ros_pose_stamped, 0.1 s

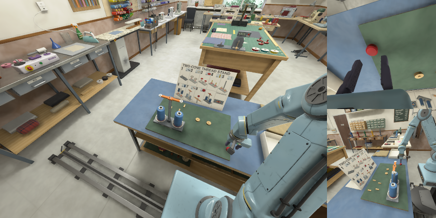R 412 -21 71, -1 1 -100, 1 100 1, 43. Base. Head 23 48. Camera 13 216 676, 62 26 -74, 39 -92 0
pose: {position: {x: 0.4116, y: -0.0207, z: 0.0712}, orientation: {x: -0.003, y: -1.000, z: -0.003, w: 0.003}}
gripper: {position: 0.0432}
base: {forward: 0.0000, left: 0.0000, turn_left: 0.000}
head: {pan: 0.404, tilt: 0.833}

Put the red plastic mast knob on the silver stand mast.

pose: {position: {x: 0.4112, y: -0.0224, z: 0.0694}, orientation: {x: 0.000, y: -1.000, z: -0.001, w: -0.001}}
base: {forward: -0.0001, left: 0.0001, turn_left: 0.000}
